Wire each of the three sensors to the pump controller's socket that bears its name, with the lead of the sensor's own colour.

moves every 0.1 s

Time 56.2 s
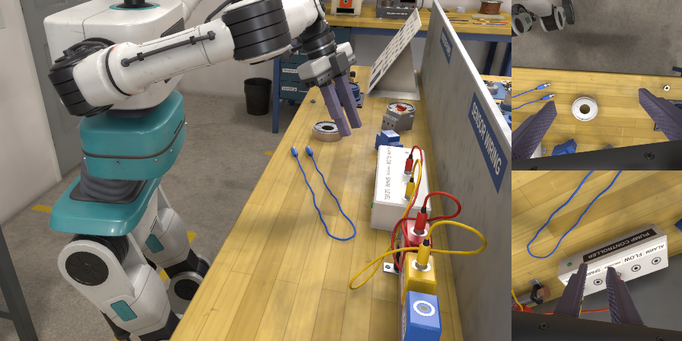C528 R552596474538592487570481569030e502531412 L526569575500600500506500600128e467528615

R491503528514508509500e504506507
R491503528514507509500
R491504529514507509500
R492505528513508509500
R493506528513508510500
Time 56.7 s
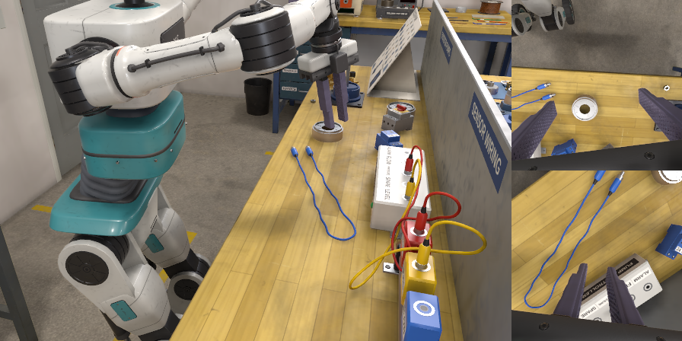C528 R547598490520598507583480551030e505536416 L526569575500600500506500600128e467527615

R493507528514507510500
R492508528514507509500
R492510527514508509500
R493511527514508509500
R493513526514508509500
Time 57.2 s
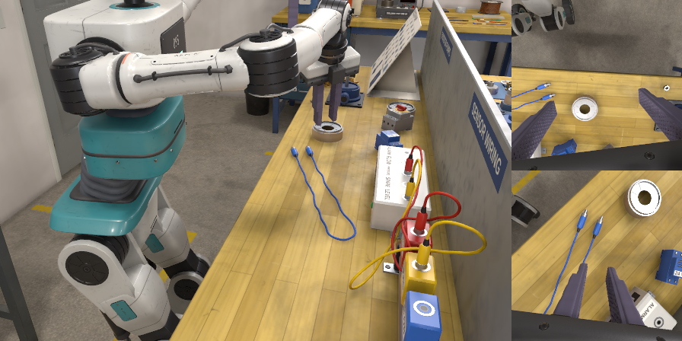C528 R543603505504595531593486533030e507546417 L526569575500600500506500600128e467527615

R493516524514508510500
R494520522513508509500
R495523521513508509500
R495528517512506508500
R497535511510505506500
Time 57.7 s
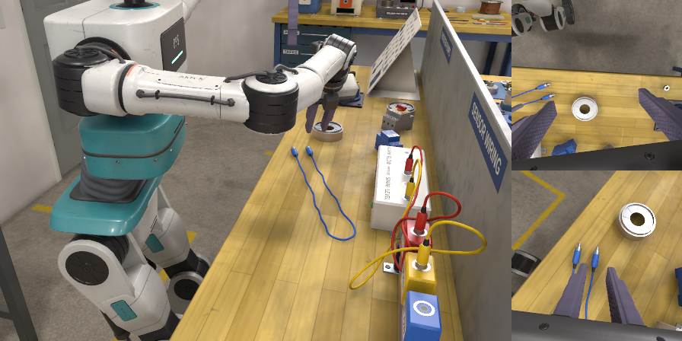C528 R539615517493584553598497517030e507562416 L526569575500600500506500600128e467527615

R498533505506503504500
R500524501
R500513500501501500500
R500505500
hold
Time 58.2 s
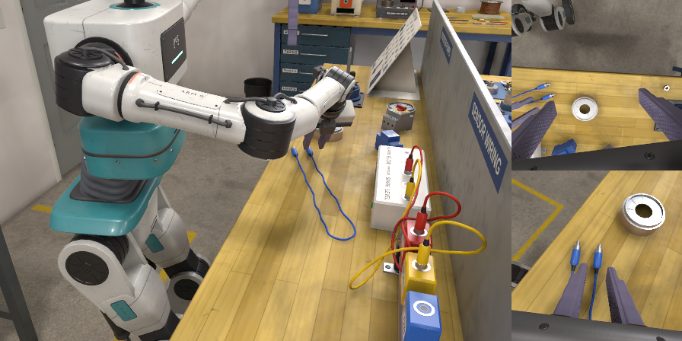C528 R539626518492581559599500513030e505570414 L526569575500600500506500600128e467527615

R500500500
hold
R500500502500499500497
R500501504
R499503508
R499506512
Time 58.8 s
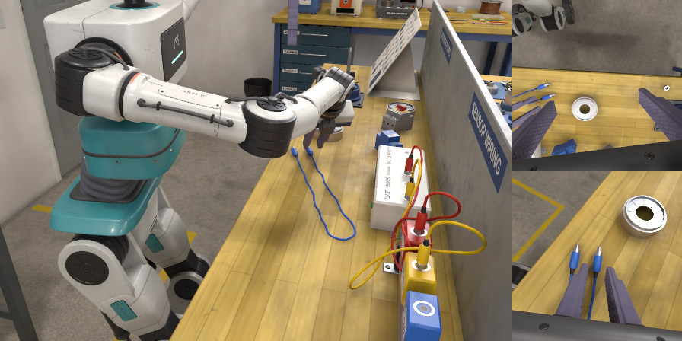C528 R538627521491581558599500514027e506570416 L526569575500600500506500600128e467527615

R498508514
R498511514
R499513512
R499513508
R499510504
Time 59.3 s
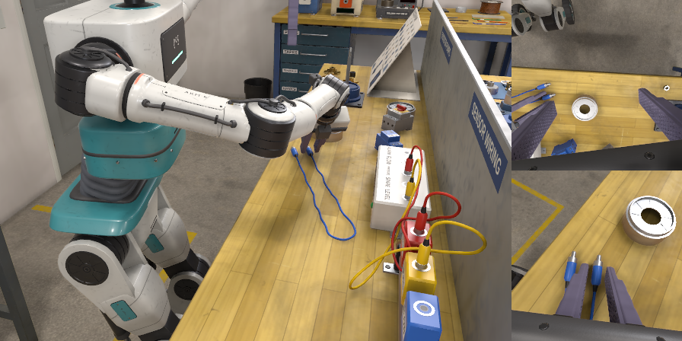C528 R537634527491581558599500514027e506574423 L526569575500600500506500600128e467527615

R500506502
R501504501
hold
hold
R499500500500500500473
hold
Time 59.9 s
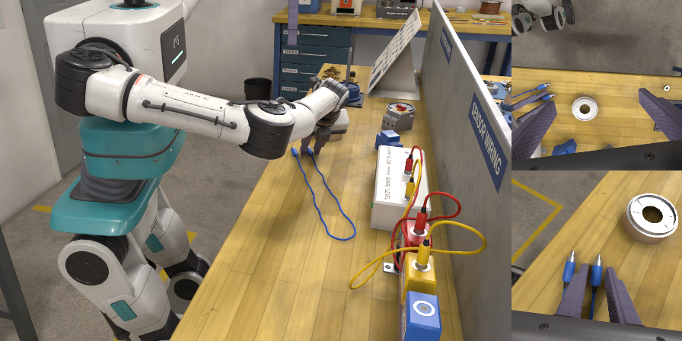C528 R537635528492581558599500514027e506575423 L526569575500600500506500600128e467527615

hold
hold
hold
hold
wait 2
R502490498
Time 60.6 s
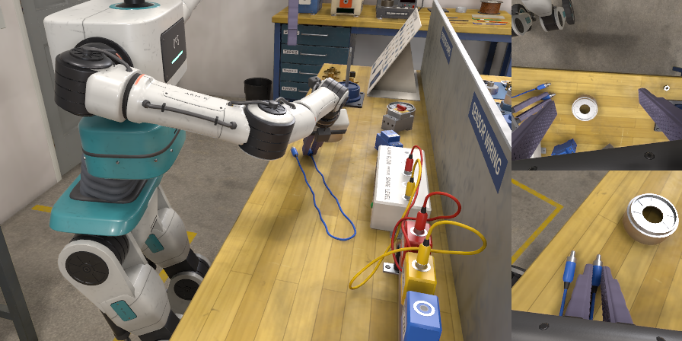C528 R537635528492581558599500514014e506575423 L526569575500600500506500600128e467527615

R505479496499500500500
R508466493497498498500
R510457491495496496500
R509459490492494493500
R509465491489492490500
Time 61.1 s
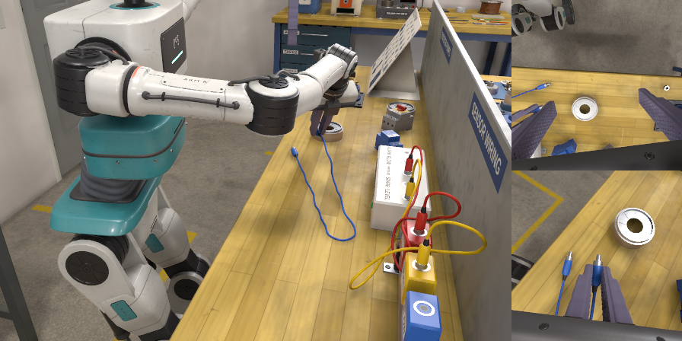C528 R542617524494585552598495520014e508562424 L526569575500600500506500600128e467527615

R509470492487491489500
R509473491487490489500
R510475490487491489500
R511476490487491489500
R512476489487491489500
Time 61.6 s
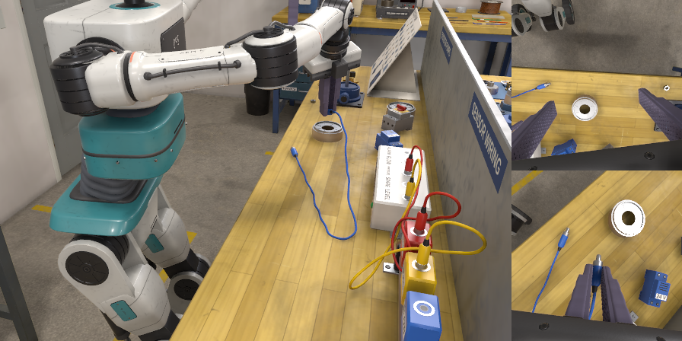C528 R547602518507595529590481540014e507545433 L526569575500600500506500600128e467527615

R513477487487491489500
R514479486488491489500
R515481485488491489500
R516483484487491489500
R518485483487491489500
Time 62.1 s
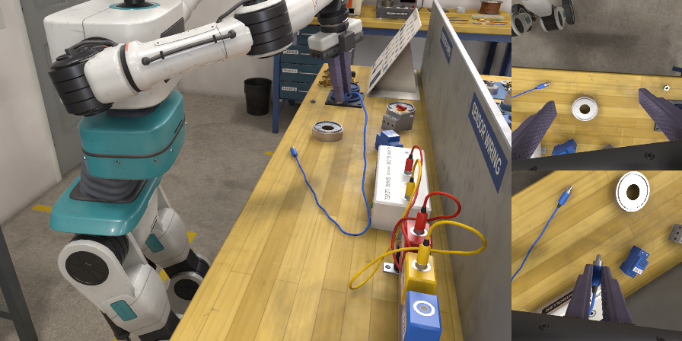C528 R555590510524597509576475560014e504534438 L526569575500600500506500600128e467527615

R519487483487491489500
R520491481487491489500
R521494480488491489500
R521496480488491489500
R521499480487491489500
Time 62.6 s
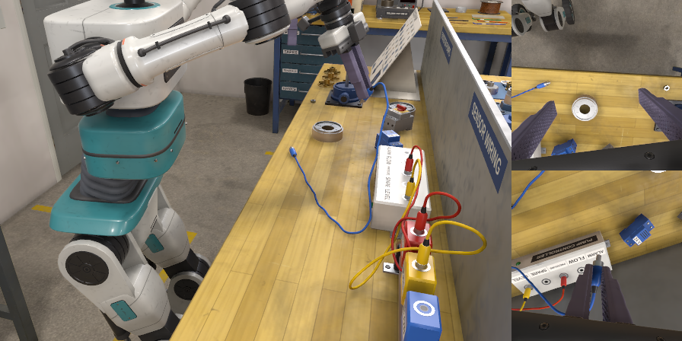C528 R567585500545589492558478578014e503529438 L526569575500600500506500600128e467527615

R521502480487491489500
R521503480488492489500
R521505480488491489500
R520508481487491489500
R519511482487491489500
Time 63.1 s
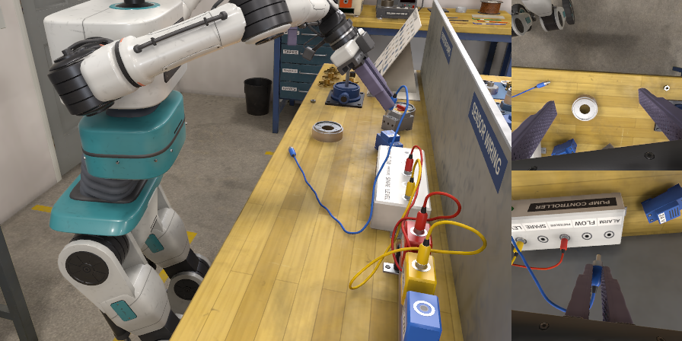C528 R579588489565574482540488591014e503529434 L526569575500600500506500600128e467527615

R519517484488491489500e501502495
R519523485488492490500e502507497
R516530487491494492500
R513536492494496495500
R508530496
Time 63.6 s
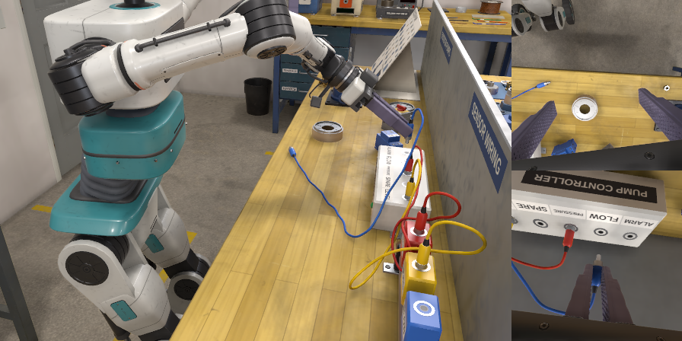C528 R589602482579558479526500597014e505535433 L526569575500600500506500600128e467527615

R504520499
R501510500500499500500
hold
hold
hold
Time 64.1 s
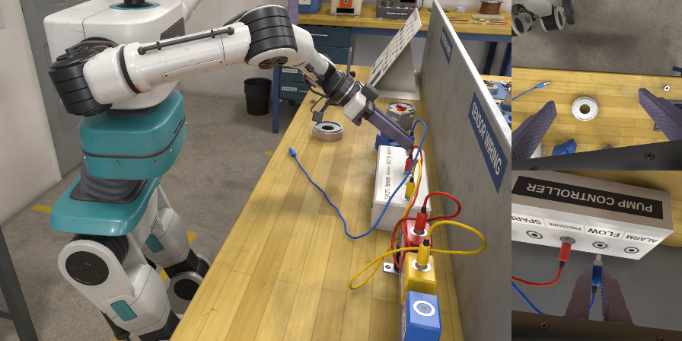C528 R590608481579557480525501597014e506538434 L526569575500600500506500600128e467527615

hold
hold
R500505499
R500511499
R500512500
R500510500
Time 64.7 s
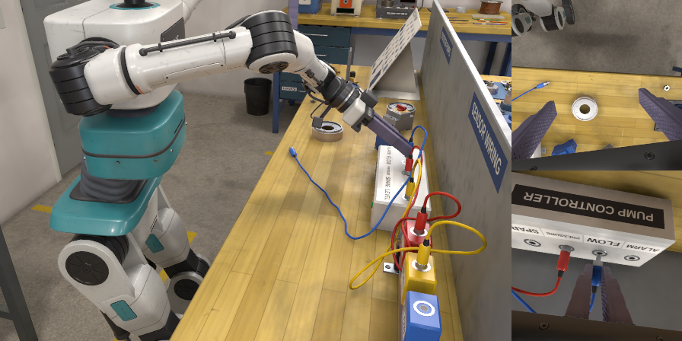C528 R590612481579557479525501597014e506540434 L526569575500600500506500600128e467527615

R500509500
R500510501
R499512500500500502500
R499512500
R499511500500500503500
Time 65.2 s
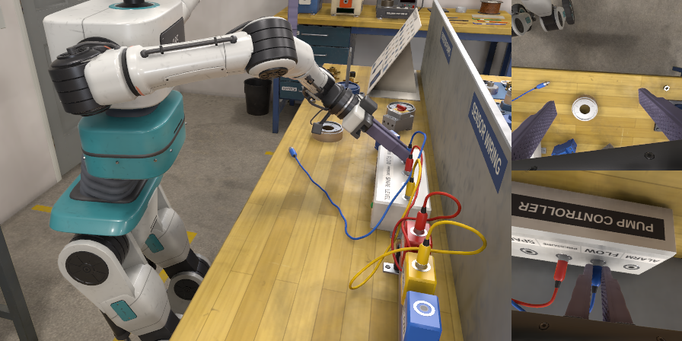C528 R590615481579557479525501597014e507543435 L526569575500600500506500600128e467527615

hold
hold
R499504500500500501500
R500500500500500500500
R500499500500500500500
